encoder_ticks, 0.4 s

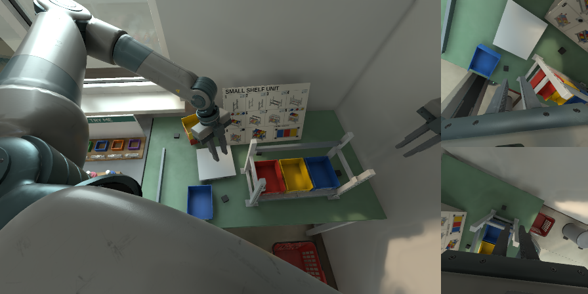R joints 85 49 -92 87 -93 84 -97, 664 -359 347, 0 0 -100, -71 -71 0, 22. L joints 88 50 -118 127 -101 54 -33, 426 189 256, -9 -25 -96, 94 -34 0, 32. Torso joints 936. Base. Head 27 58. Camera 118 31 866, 47 24 -85, 45 -89 0
3017,2605,1001,3040,988,3002,950,22,3052,2622,701,3493,898,2662,1668,32,936,0,0,2048,2353,2708

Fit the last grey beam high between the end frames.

3018,2604,1001,3039,988,3002,950,22,2980,2733,630,3490,833,2634,1404,32,936,0,0,2048,2352,2708
